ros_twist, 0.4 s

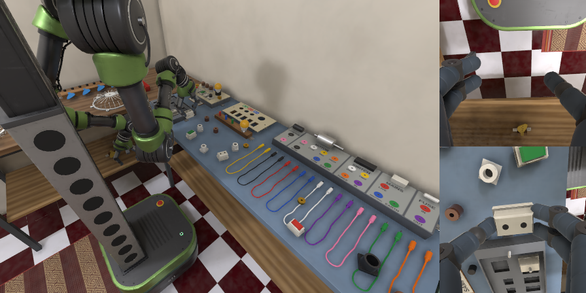R 399 45 905, -1 0 -100, -100 8 1, 35, tips 0 -25 145, 12 27 147, -12 27 146. L 94 230 625, 0 0 -100, -99 12 0, 69, tips 0 44 145, 12 -42 147, -12 -42 147. Base. Camera -30 -709 1413, 48 58 -65, 77 -64 0

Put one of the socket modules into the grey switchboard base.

right_twist: {linear: {x: -0.013, y: 0.261, z: 0.010}, angular: {x: 0.01, y: -0.01, z: 0.09}}
right_gripper: {position: 0.020}
right_thumb: {thumb_x: 0.000, thumb_y: 0.000, thumb_z: 0.000}
right_index: {index_x: 0.000, index_y: 0.000, index_z: 0.000}
right_middle: {middle_x: 0.000, middle_y: 0.000, middle_z: 0.000}
left_twist: {linear: {x: 0.000, y: 0.001, z: 0.000}, angular: {x: 0.00, y: 0.00, z: 0.00}}
left_gripper: {position: 0.070}
left_thumb: {thumb_x: 0.000, thumb_y: 0.000, thumb_z: 0.000}
left_index: {index_x: 0.000, index_y: 0.000, index_z: 0.000}
left_middle: {middle_x: 0.000, middle_y: 0.000, middle_z: 0.000}
cmd_vel: {linear: {x: 0.000, y: 0.000}, angular: {z: 0.000}}
